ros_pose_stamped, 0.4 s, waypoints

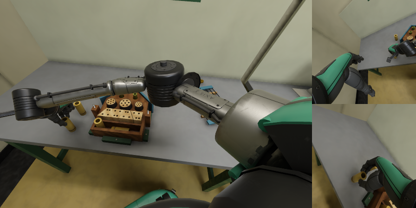R 531 135 76, 0 0 -100, 100 -8 0, 23, tips 15 29 124, 24 68 125, 6 67 125, -10 41 58, -21 40 52. L 410 331 396, 0 0 -100, -99 16 0, 96, tips 15 12 123, 21 -106 124, 4 -106 125, -13 -107 122, -28 -104 102. Base. Head -28 43. Camera 114 -39 505, 58 -34 -74, -46 -88 4
right_pose: {position: {x: 0.5313, y: 0.1347, z: 0.0759}, orientation: {x: 0.734, y: 0.680, z: 0.001, w: 0.000}}
right_gripper: {position: 0.0232}
right_thumb: {thumb_x: 0.0154, thumb_y: 0.0294, thumb_z: 0.1238}
right_index: {index_x: 0.0238, index_y: 0.0677, index_z: 0.1249}
right_middle: {middle_x: 0.0065, middle_y: 0.0674, middle_z: 0.1250}
right_ring: {ring_x: -0.0096, ring_y: 0.0406, ring_z: 0.0577}
right_little: {little_x: -0.0214, little_y: 0.0404, little_z: 0.0521}
left_pose: {position: {x: 0.4096, y: 0.3308, z: 0.3964}, orientation: {x: -0.647, y: 0.762, z: -0.001, w: 0.000}}
left_gripper: {position: 0.0960}
left_thumb: {thumb_x: 0.0151, thumb_y: 0.0120, thumb_z: 0.1231}
left_index: {index_x: 0.0211, index_y: -0.1057, index_z: 0.1242}
left_middle: {middle_x: 0.0040, middle_y: -0.1062, middle_z: 0.1253}
left_ring: {ring_x: -0.0125, ring_y: -0.1069, ring_z: 0.1215}
left_little: {little_x: -0.0281, little_y: -0.1044, little_z: 0.1022}
base: {forward: 0.0000, left: 0.0000, turn_left: 0.000}
head: {pan: -0.486, tilt: 0.750}

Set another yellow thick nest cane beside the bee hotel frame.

right_pose: {position: {x: 0.5313, y: 0.1347, z: 0.1109}, orientation: {x: 0.730, y: 0.684, z: 0.001, w: -0.004}}
right_gripper: {position: 0.0087}
right_thumb: {thumb_x: 0.0164, thumb_y: 0.0408, thumb_z: 0.1208}
right_index: {index_x: 0.0226, index_y: 0.0617, index_z: 0.1238}
right_middle: {middle_x: 0.0055, middle_y: 0.0604, middle_z: 0.1229}
right_ring: {ring_x: -0.0096, ring_y: 0.0408, ring_z: 0.0575}
right_little: {little_x: -0.0213, little_y: 0.0410, little_z: 0.0514}
left_pose: {position: {x: 0.4094, y: 0.3305, z: 0.3963}, orientation: {x: -0.647, y: 0.762, z: -0.001, w: 0.001}}
base: {forward: 0.0001, left: 0.0008, turn_left: 0.000}
